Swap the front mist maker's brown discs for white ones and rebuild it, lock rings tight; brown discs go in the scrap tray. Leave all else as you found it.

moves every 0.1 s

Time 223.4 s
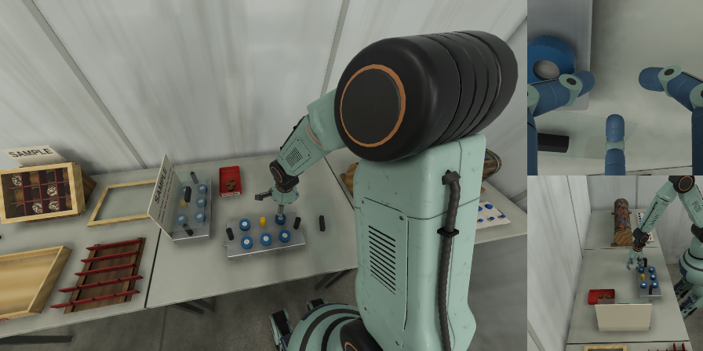C550 R519656343503598517521483596045t500472646i527515647m473516646e534523286

R519500487t500497501
R511501481t500496501
R502500478t500495501
R492500477499498500500t500493502
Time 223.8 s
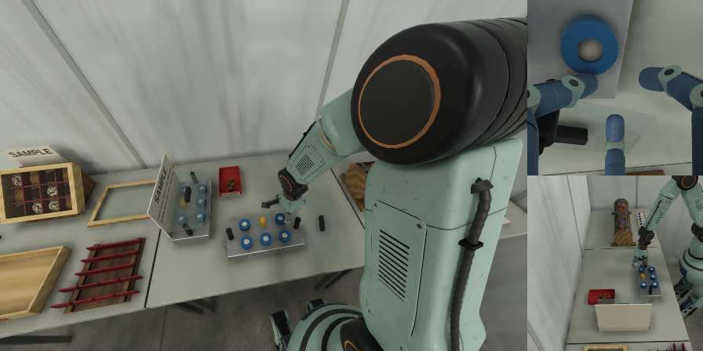C550 R524656335503598517520482596042t500476644i527515647m473516646e536520283

R481499482497489500500t500491502
R474500487494478500500t500489503
R482506494491466500500t500492502
R493511498489457499500t500496501
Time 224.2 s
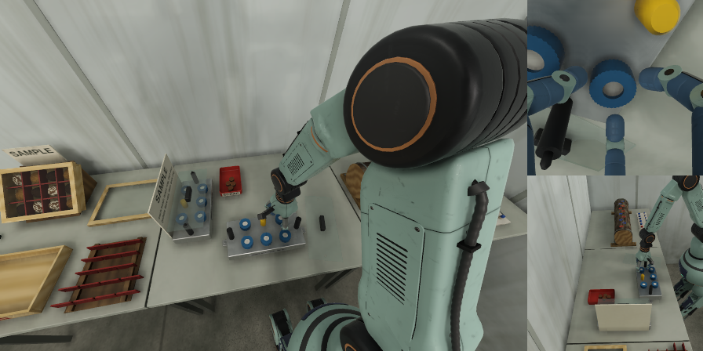C550 R517658330500600508481493598050t500465647i527515647m473516646e535520282

R499509500491453499500t500502500
R499505500494453499500t500507499i496498500m503498500
R500502500498460499500
R500501500500471500500t500506499i496498500
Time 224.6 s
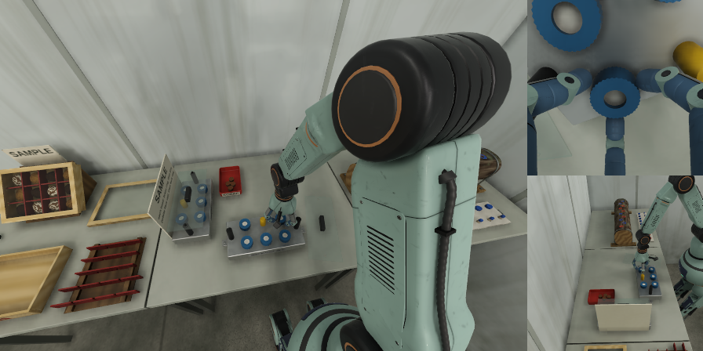C550 R517660330500600500427500568042t500470647i525514647m475515646e534523287

R500500500500505500500t500504500m503498501
R500500500500539499500t500503499i495497498m503498499
R500500500500555499500t500508497i488493495m510494496
R500500500500558500500t500513494i481490491m516491492
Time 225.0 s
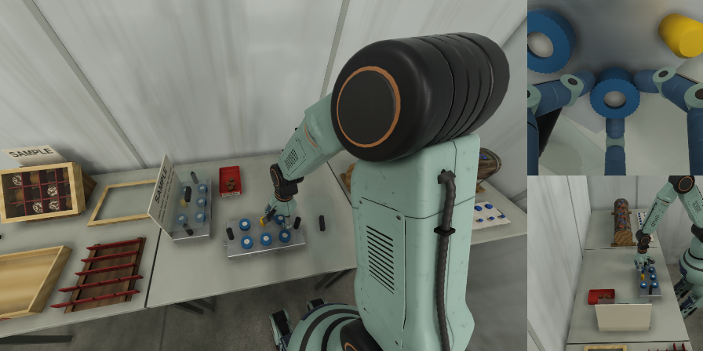C550 R517660330500600500463500593038t500473646i524513646m477514646e534523287

R500500500500559500500t500514494m516490492
R500500500500558500500t500510496i485493494m513492494
R500499500500550500500t500503499i495497498m505497498
R501499500500535500500t500498500i501500500m499500500
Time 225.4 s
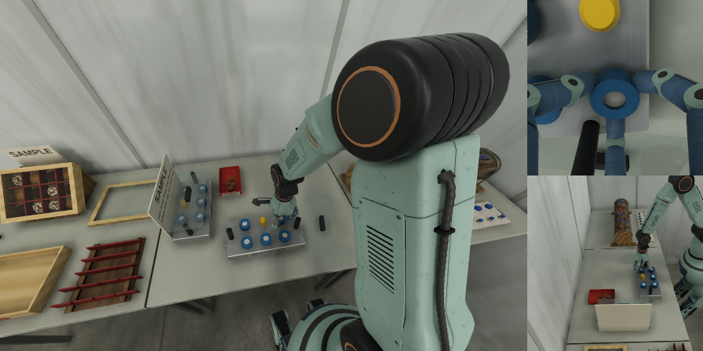C550 R517660330500600500550500587037t500473646i523512646m477514646e534523287

R500500500500499500500t500496500i503502500m497501500
R500500500500463500500t500497500m497501500
R500500500500445500500i502501500
R500500500500442500500m499501500
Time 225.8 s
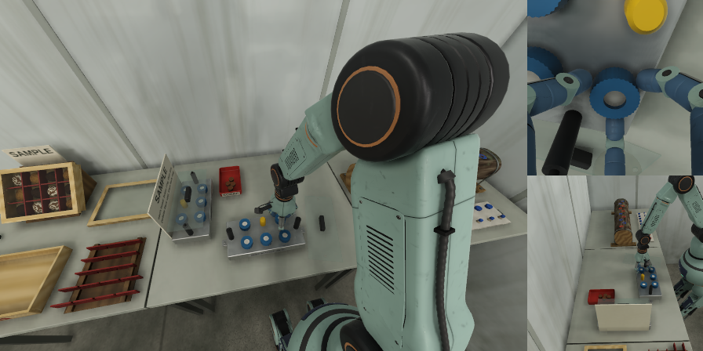C550 R517660330500600500498500600043t500470646i526514646m474515646e534523287

R500500500500442500500i502501500m499501500
R500500500500443501500t500503501i497499501m502499501
R500500500500450501500
R500500500500464500500t500503501m503498501
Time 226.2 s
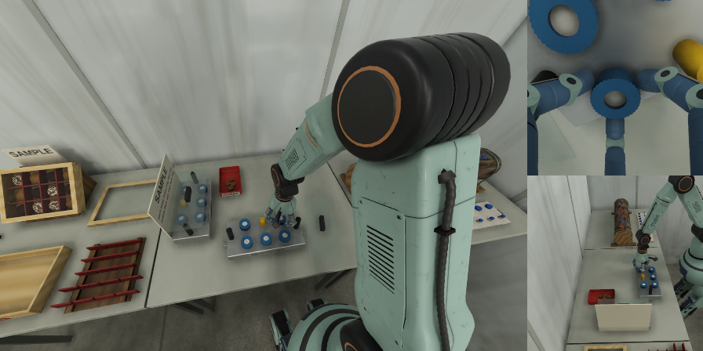C550 R517660330500600500433500574041t500471647i525514647m475514646e534523287

R500500500500500500500t500502499i496498498m503498499
R500500500500537500500t500507497i490493495m509495496
R500500500500555499500t500509496i488493494m511493495
R500500500500559499500t500510496i486493494m511493495
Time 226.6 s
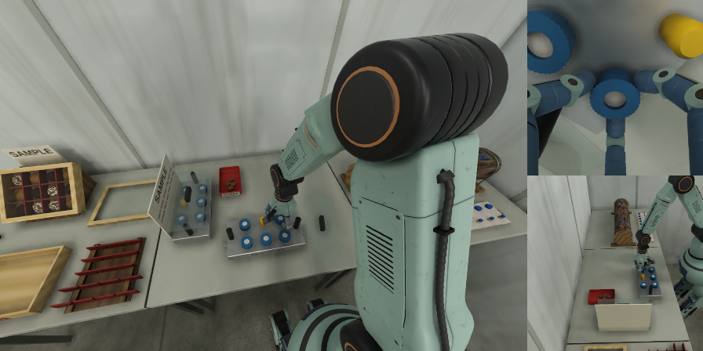C550 R517660330500600500474500597037t500473646i523513646m478513646e534523287

R500499500500559500500t500512496i484492494m513491494
R500499500500557500500t500510497i487493495m511493495
R500499501500549500500t500504499i495497498m504497498
R500499501500536500500t500499500i501500500m499501500
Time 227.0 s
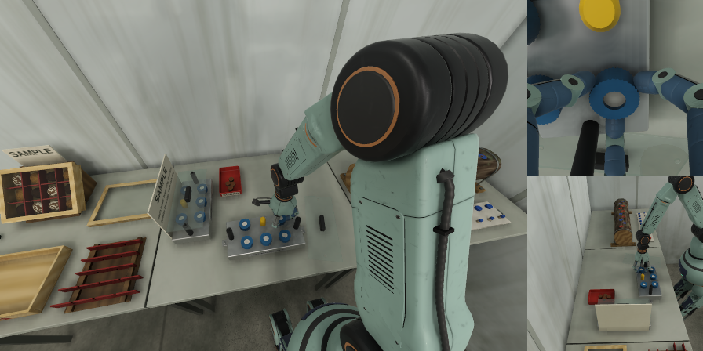C550 R517660330500600500550500587037t500473646i523513646m477513646e534523287

R500499500500500500500t500497500i503501500m498502500
R500500500500463500500i503502500m498502500
R500500500500445500500
R500500500500441500500m499501500
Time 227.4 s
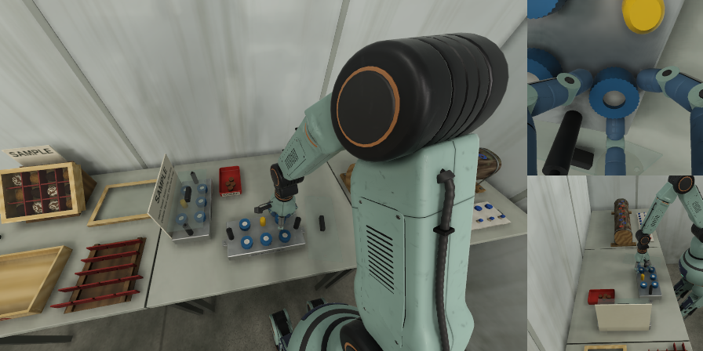C550 R517660330500600500499500600043t500470646i526515646m475515646e534523287

R500500500500440501500t500499500i501501500m498501500
R500500500500442501500t500504500i497498500m503498500
R500500500500451500500t500503499i496498499m503498499
R500500500500465500500t500502500i498499500m501499500
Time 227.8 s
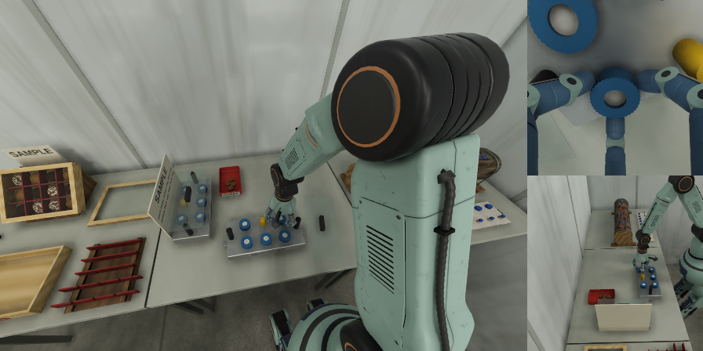C550 R517660330500600500428500570040t500472646i524514646m476514646e534523287

R500500500500499500500t500503499i496498499m503498499
R500500500500536500500t500508497i490493496m510495496
R500500500500553500500t500514495i482490492m517490493
R500500500500556499500t500514495m516490493
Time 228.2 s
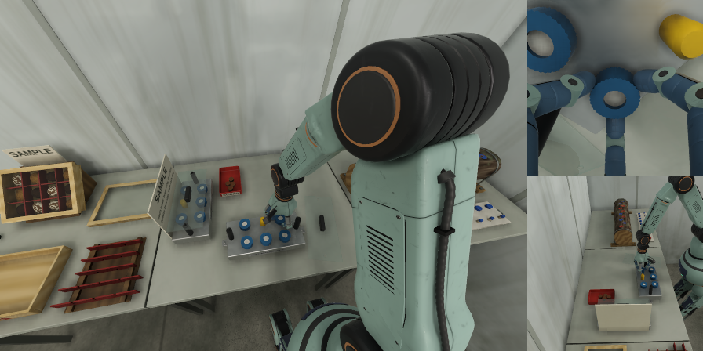C550 R517660330500600500472500596036t500474646i524512646m478513645e534523287

R500500500500557499500i482492492
R500500500500556500500t500510496i486493494m512493495
R500500501500549500500t500504499i495497498m505497498
R500500501500538500500t500499500i501500500m500501500
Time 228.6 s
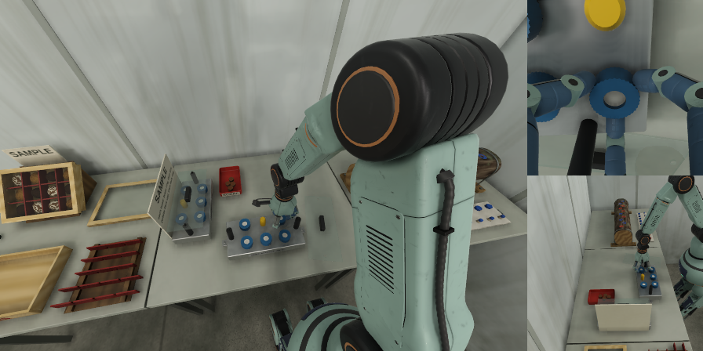C550 R517660330500600500547500588037t500473646i524512646m478513645e534523287

R500499500500522500500t500497500i503502500m497501500
R500500500i502502500
hold
hold
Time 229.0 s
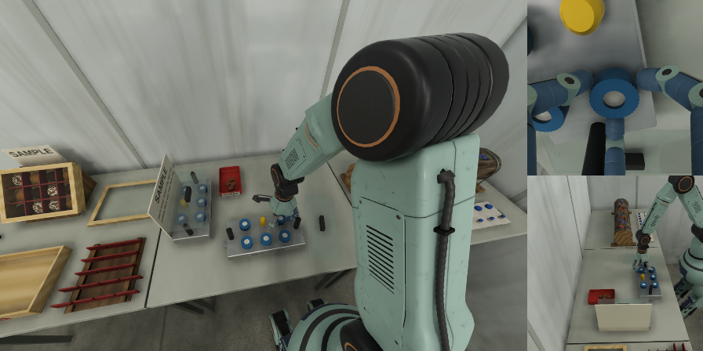C550 R517660330500600500558500582042t500470646i526514646m475514645e534523287

R500500500500477500500t500499500i501501500m499501500
R500500500500454500500t500498501i501502501m498501501
R500500500500446500500m498502501
R500500500500445500500
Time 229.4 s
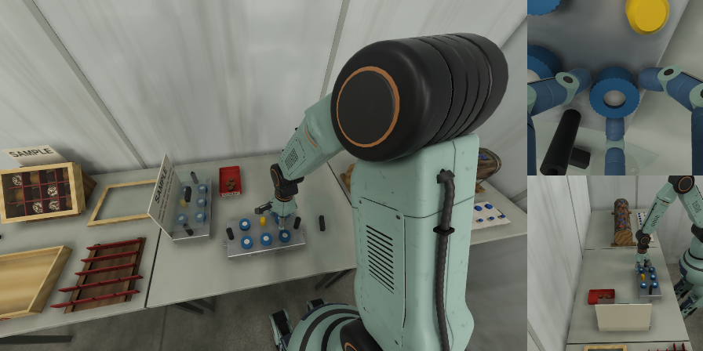C550 R517660330500600500497500600046t500469647i527515647m474515646e534523287

R500500500500445501500i501501500
R500500500500446501500t500505500i495498500m503498500
R500500500500454500500
R500500500500465500500t500505500
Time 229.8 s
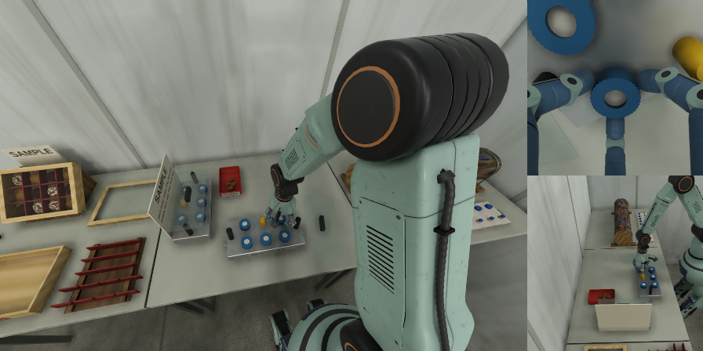C550 R517660330500600500431500572040t500472647i524515647m476514646e534523287

R500500500500488500500t500502500i500499500m503498500
R500500500500512500500i499498499m501500500
R500500500500531500500t500514494i483489492m515491493
R500500500500542500500t500525488i470483482m527483484
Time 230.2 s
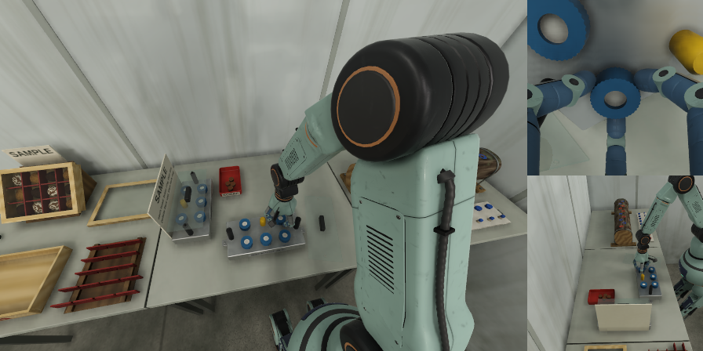C550 R517660330500600500450500587036t500474646i524511646m479515646e534523287

R500500501500542500500t500522489i471486484m525484485
R500499501500537500500t500523489i467488482m525481484
R499499500500523500500t500526487i463488479m525478482
Rt500528486i459489476m525475480
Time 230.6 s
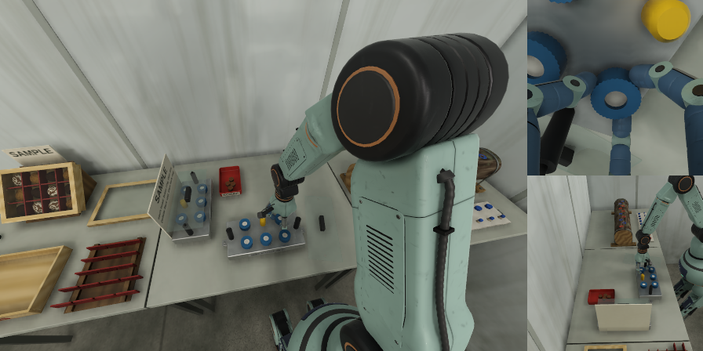C550 R517660330500600500491500600035t500475646i525507646m482518645e534523287

Rt500527486i460492477m524473480
R500499501500501500500i461493478m523472480
R500499501500503500500t500525488i462495480m521472482
R500499501500513500500
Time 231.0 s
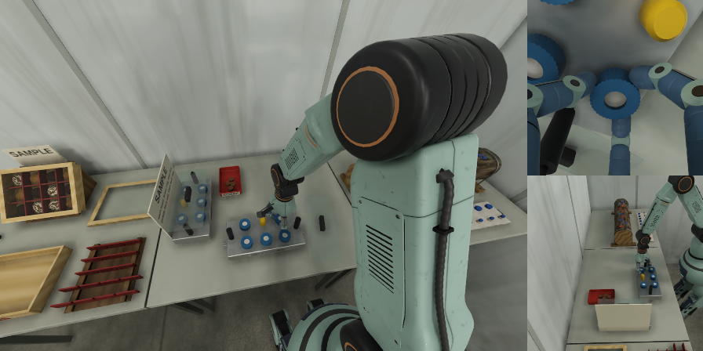C550 R517660330500600500494500600035t500475646i525507646m482517645e534523288

R500499501500524499500i462496480m520471482
R500499500500528499500
R501499501501525500500t501524488i463500482m517467482
R501499501501516500500t501524488i464504483m515464482
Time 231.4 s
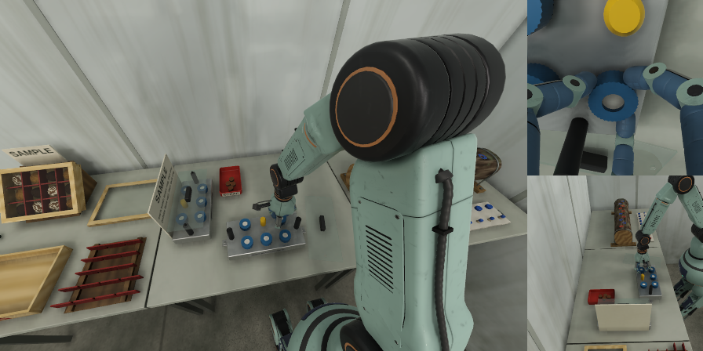C550 R517660330500600500525500597034t500475646i522503645m484521645e534523287

R503499500500507500500t501523489i466508485m513463483
Rt501522489i468509486m512463483
Rt501522490i469509487m511464484
R503499499t501517493i475505490m510472489
Rt500506498i493500498m505491497
Rt500499500i501500500m499501500
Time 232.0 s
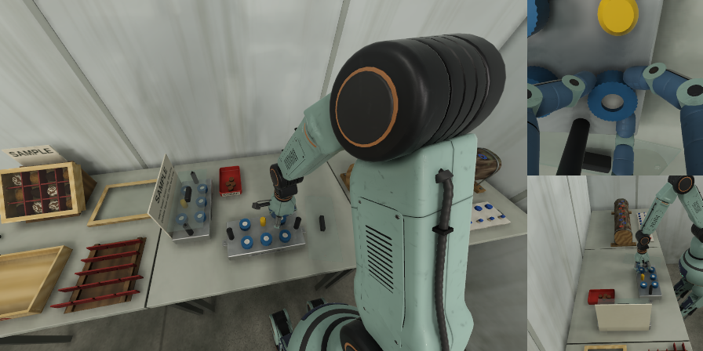C550 R516660330500600500529500596034t500474646i522503645m484521645e534523287

Rt500497500i502502500m497501500
Rt500496500i502504500m494502501
hold
Rm497501500
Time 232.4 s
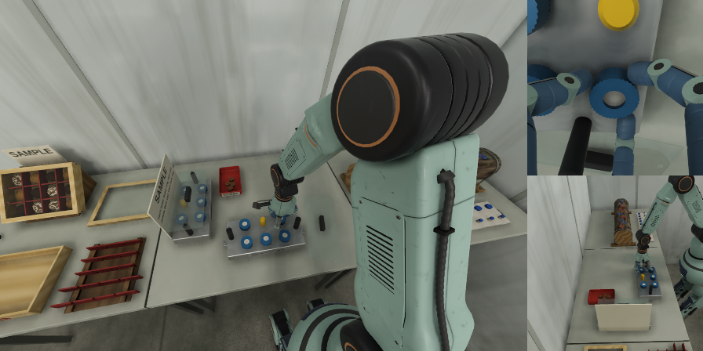C550 R517660330500600500530500595042t500470646i527504645m482523645e534523287

Rt500500499
R500498500t500501500
R500489500500499500500
R501478500500496500500t500499500i501505500m498498500
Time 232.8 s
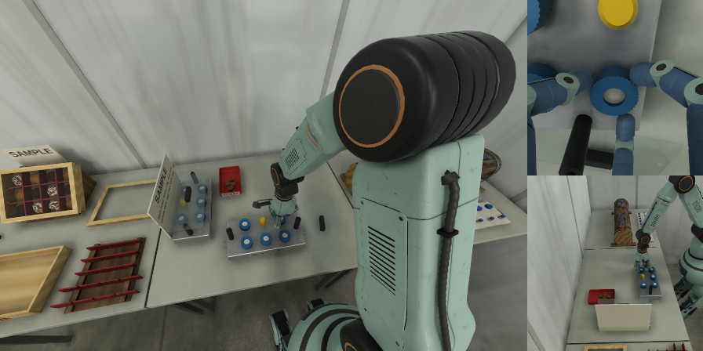C550 R517658330500600500530500595044t500470646i527507645m480524645e534522286

R506466499500485500500i501507500m495496501
R513459500500473500500t500498500i501508501m494494501
R527464501500462500500m495495501
R540473501500456500500m496497501
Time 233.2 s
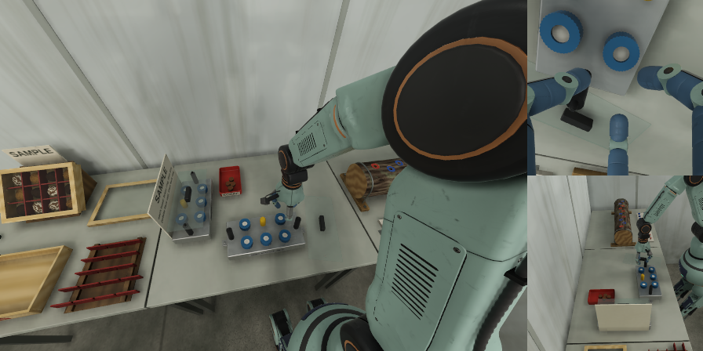C550 R521644330500600501502499600047t500468646i528513646m475519646e541515274

R547486501499453500500i500502501
R548498501500452500500
R548509501500451500500m499499500
R546518501500452499500
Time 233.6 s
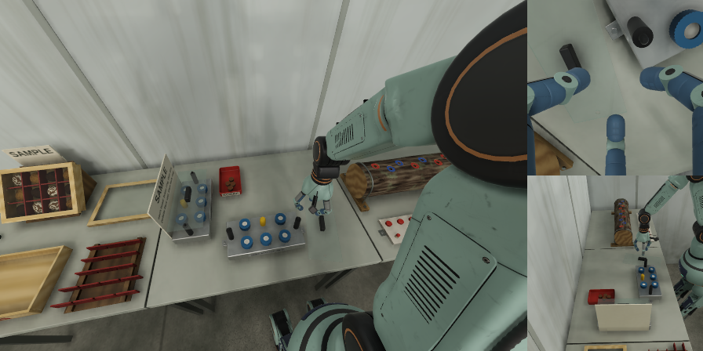C550 R544640330499600500429499570048t500468646i528516647m472517647e547514271

R539531502500455499500
R530541501500458499500
R518539500500468499500
R508529499501480499500
